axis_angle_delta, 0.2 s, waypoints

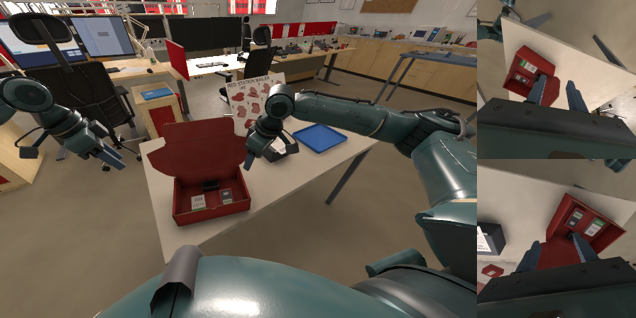R 454 -170 197, 17 18 -97, -63 78 3, 64. L 521 219 234, 7 -29 -95, 92 38 -4, 40. Base. Head -16 43. Camera 109 -22 549, 70 -20 -68, -27 -96 0

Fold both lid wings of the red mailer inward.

right position: 2.0 -4.0 1.6; rotation: 0.05 -0.05 1.00 8.6
left position: 1.6 -1.7 0.9; rotation: -0.17 -0.20 -0.97 8.7
base: 0.0 0.0 0.0
head: 0.1 0.0
